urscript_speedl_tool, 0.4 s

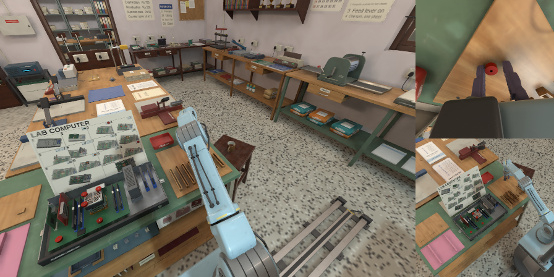R -104 645 777, 1 100 0, 99 -1 -15, 29. Base. Camera 670, 0 62 79, 100 0 0

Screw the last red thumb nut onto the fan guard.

speedl(in_tool([0.000, 0.001, 0.000, 0.00, 0.00, 0.00]), a=5)
rq_move(254)
set_base([0.000, 0.000, 0.000])
